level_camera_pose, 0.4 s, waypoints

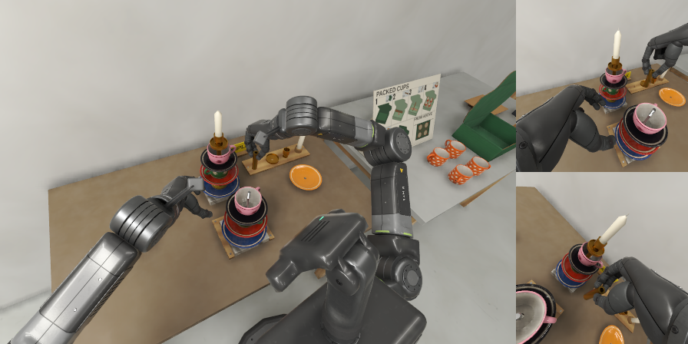R 49 528 517, 0 100 0, -66 0 75, 7, tips 16 35 124, 24 58 125, 6 57 125, -10 42 56, -22 41 51. L -82 534 348, 52 82 25, 43 0 -90, 60, tips 15 -9 124, 24 -84 126, 7 -84 125, -10 -41 66, -21 -39 59. Base. Camera 786, 8 76 64, 99 -10 0
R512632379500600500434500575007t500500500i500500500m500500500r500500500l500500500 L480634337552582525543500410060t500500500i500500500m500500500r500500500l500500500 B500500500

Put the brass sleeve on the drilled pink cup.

R508619349500600500432501573000t501514495i498492497m500493497 Lt500501500i500501500l501501499
